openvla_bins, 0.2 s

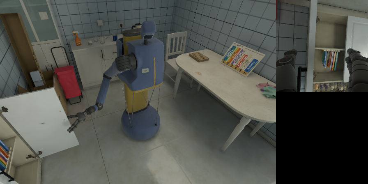R -712 325 1490, -82 51 -24, 53 55 -65, 152, tips 0 -92 177, 15 91 178, -15 90 178. Base. Camera 1754, 1 -77 -64

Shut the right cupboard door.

132 149 103 128 126 126 255 128 128 128 128 128 128 128 128 128 128 128 128
